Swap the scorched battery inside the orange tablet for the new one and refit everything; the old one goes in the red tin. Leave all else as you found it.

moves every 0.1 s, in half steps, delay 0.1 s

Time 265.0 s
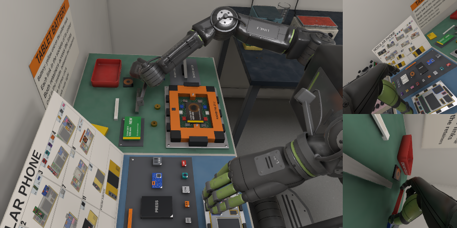C547 R488676465535567566412500547055t515500624i515593625m507545563r490543556l478542551e552612461 L541617308500600500600500504096t515512623i521394624m504394625r487393622l472396602e606606257

hold
hold
hold
hold
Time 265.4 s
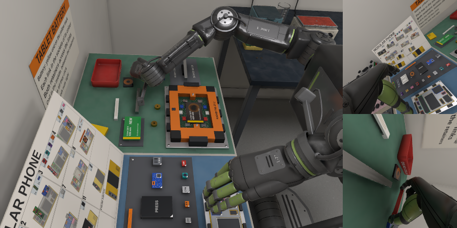C547 R488676465535567566412500547055t515500624i515593625m507545563r490543556l478542551e552612460 L541617308500600500600500504096t515512623i521394624m504394625r487393622l472396602e606607257

R500500503
hold
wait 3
R504500502
R502502503
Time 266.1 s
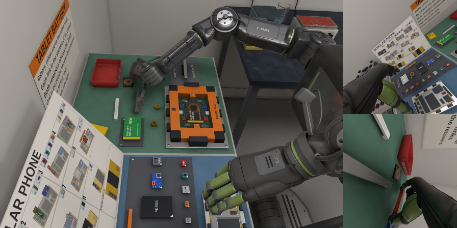C547 R488676465535567566412500547055t515500624i515593625m507545563r490543556l478542551e552613460 L541617308500600500600500504096t515512623i521394624m504394625r487393622l472396602e606607257

R501504502
R501504502t502515501
R503502500
R502502503
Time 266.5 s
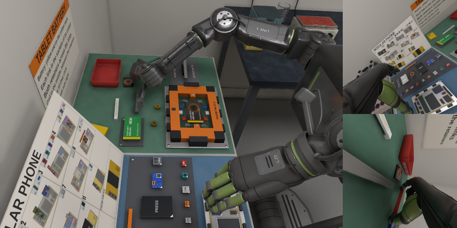C547 R488677465535567566412500547055t516499624i515593625m507545563r490543556l478542551e552613460 L541617308500600500600500504096t515512623i521394624m504394625r487393622l472396602e606607257

R502502503
R501502502
R503504500
hold
